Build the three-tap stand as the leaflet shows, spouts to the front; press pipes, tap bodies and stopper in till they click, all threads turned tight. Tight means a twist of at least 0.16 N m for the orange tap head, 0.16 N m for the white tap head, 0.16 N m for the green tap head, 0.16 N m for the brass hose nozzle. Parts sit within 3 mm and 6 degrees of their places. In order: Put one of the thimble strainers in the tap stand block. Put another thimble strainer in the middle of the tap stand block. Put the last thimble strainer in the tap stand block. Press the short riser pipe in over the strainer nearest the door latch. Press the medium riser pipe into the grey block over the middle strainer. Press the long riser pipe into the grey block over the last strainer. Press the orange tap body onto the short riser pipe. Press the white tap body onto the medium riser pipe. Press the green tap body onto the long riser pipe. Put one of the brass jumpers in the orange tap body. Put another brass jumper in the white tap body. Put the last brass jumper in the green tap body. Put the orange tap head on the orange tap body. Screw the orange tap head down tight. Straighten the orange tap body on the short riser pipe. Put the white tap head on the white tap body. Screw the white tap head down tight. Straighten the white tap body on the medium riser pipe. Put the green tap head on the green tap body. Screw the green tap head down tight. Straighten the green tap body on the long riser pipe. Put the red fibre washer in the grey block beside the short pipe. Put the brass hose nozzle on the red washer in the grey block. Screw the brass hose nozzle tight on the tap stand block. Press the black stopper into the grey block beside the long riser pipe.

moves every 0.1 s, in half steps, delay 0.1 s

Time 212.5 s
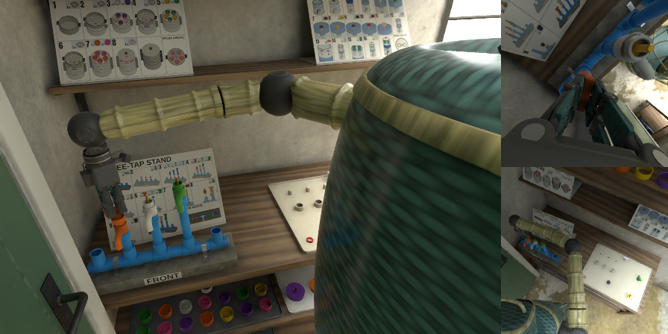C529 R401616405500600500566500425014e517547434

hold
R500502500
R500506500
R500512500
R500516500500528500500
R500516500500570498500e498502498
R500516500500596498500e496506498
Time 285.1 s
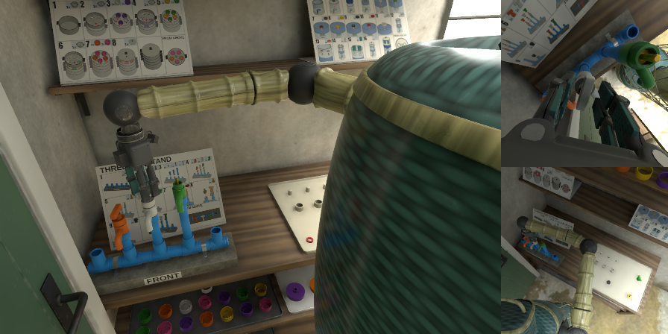C529 R423605410500600500575500434040e537544449

R500500500
hold
hold
hold
R500500500
R500504500
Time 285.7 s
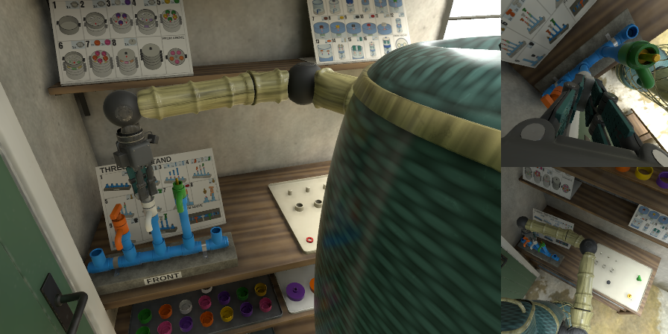C529 R423605410500600500575499434014e537544449

R500512500
R500514500502528500500e500506500
R500514500502570500500e500504500
R498514500500596500500e500500500
R500514500500604500500e498504500
R500514500500604500500e498506500
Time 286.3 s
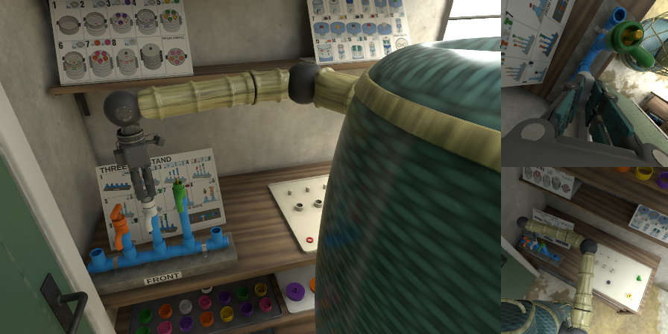C529 R423605410500600500532500405014e537544449

R500514500500604500500e500498500
R500514500500604500500e500498500
R500514500500606498500e500504500
R500514502500606498500e500502500
R500514502500604498500e496500498
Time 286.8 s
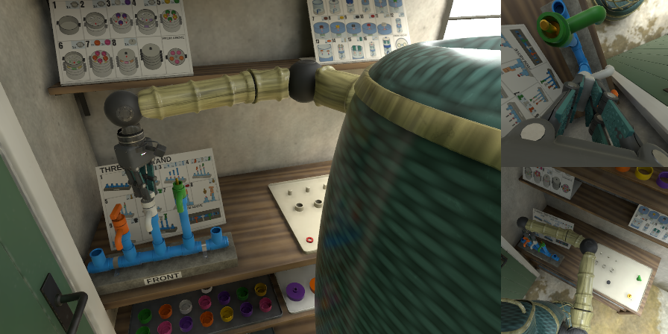C529 R423605410500600500439500421014e537543449

R500514502500604498500e496500498
R500514500500606498500e496498498
R500514500500606498500e502496500
R500512500500604498500e502500500
R500512502500604498500e502500500
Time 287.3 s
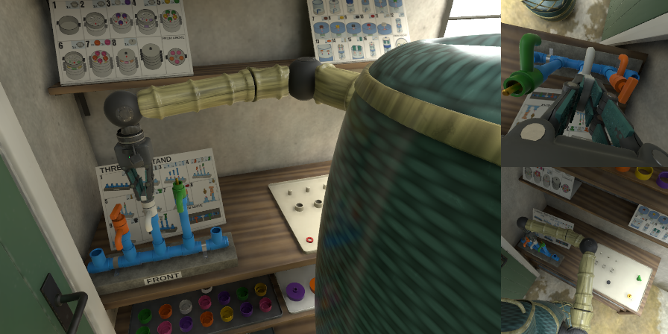C529 R422605410499600500400499497014e537541449

R500512502500606498500e498496498
R500508500500578498500e502498500
R502504500500536498518
R502500500
hold
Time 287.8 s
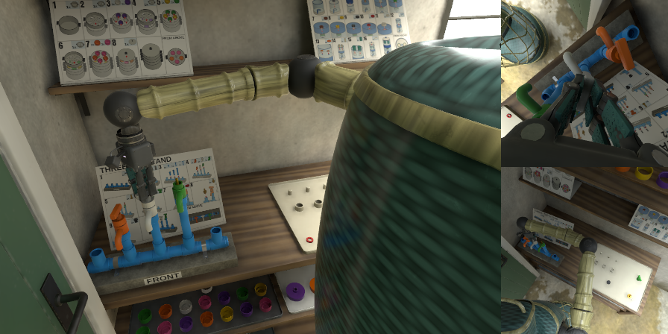C529 R422605410500600500424499565015e537540449

R500500500
hold
hold
hold
hold
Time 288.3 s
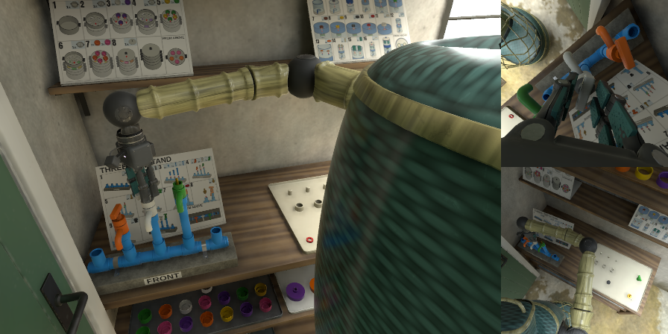C529 R423605410500600500425500566032e536540449

hold
hold
R500476500500488502508
R500456500500472502500e506484502
R502466500500442500500e502490500
R500490498500414500500e500502500
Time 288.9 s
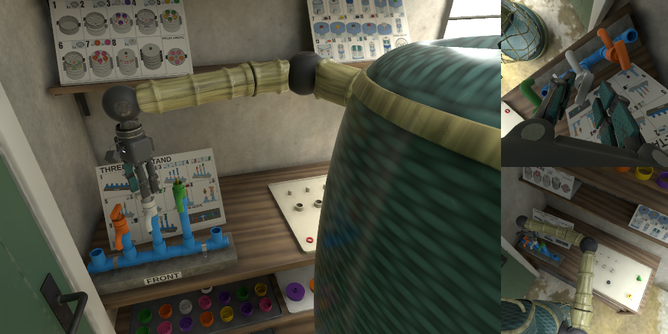C529 R422600410499600500418499558040e537537449

R498500500500402500500e498510500
R500502500500402498500e498512500
R502502500500402500500e496512500
R500498498500400500500e500506500
R500500500500400500500e500504500
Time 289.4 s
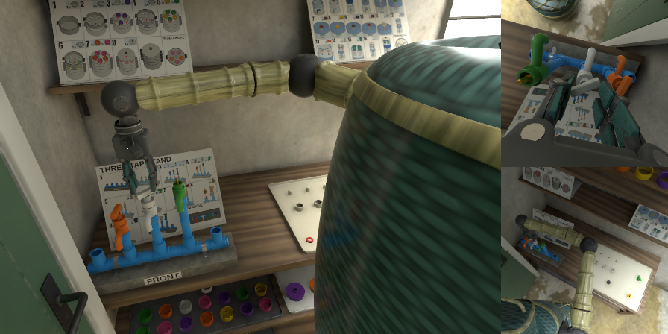C529 R423599410500600500403500474040e537539449

R500500500500400500500e498508500
R500500500500400500500e498510500
R500500498500400500500e500506500
R500500500500400500500e500506500
R500500500500400500500e500504500
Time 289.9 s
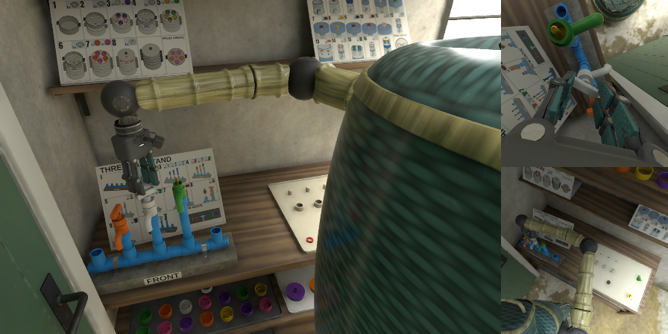C529 R423599410500600500465500406040e537541449

R500502500500400500500e500504500
R500500498500402500500e500504500
R500500498500402500500e500504500
R500512500500418500500e498514500
R500534500500446500500
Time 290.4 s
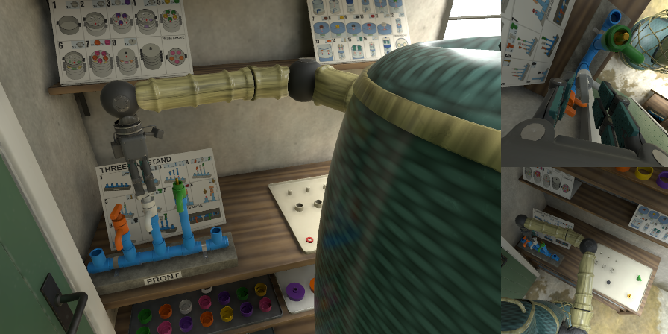C529 R423599410500600500555500417040e537542449

R500536500500472500500
R500518500500488500500
hold
R500498498500500502460
hold
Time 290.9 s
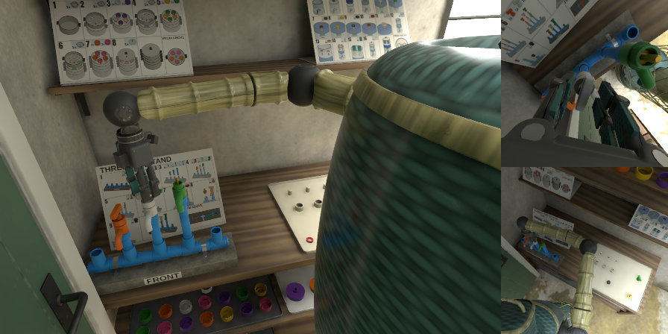C529 R423605410501600500576499435040e536546449

R500500500500502500500
hold
hold
R502500500
R502502500
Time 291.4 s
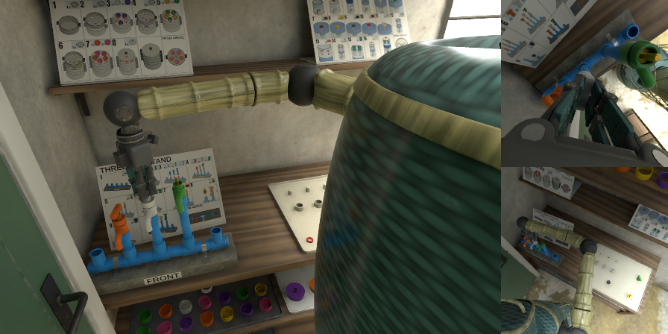C529 R423605410500600500575500434014e537545449

R500512500
R500526500
R500534500500524498500e500524500
R500534500500564498500e500522500
R498534502500590498500e500520500
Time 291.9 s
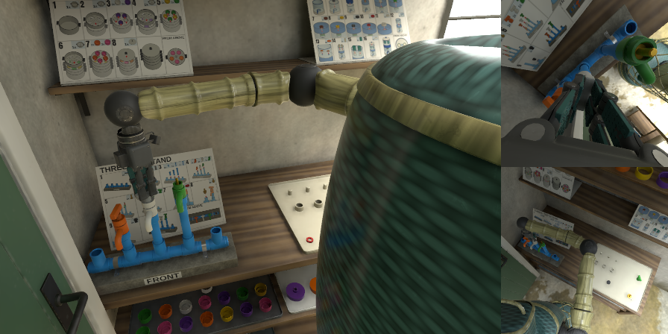C529 R423605410499600500559501419014e537546449

R498534502498596498500e500516500
R498534502498596498500e500512500
R500534500500596498500e500514500
R500534500500598498500e500514500
R500534502498598498500e498516500
